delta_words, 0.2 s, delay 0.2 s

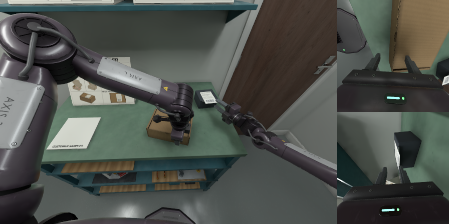R 282 476 523, -47 8 88, 4 100 -7, 33. L 50 495 322, 6 98 20, 24 -21 95, 70. Base. Head 6 46. Camera 577, 0 72 69, 100 0 0

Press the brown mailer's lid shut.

R down 1 away 1 tipaway 0 L up 1 away 1 tipaway 0 close 40 B500500500
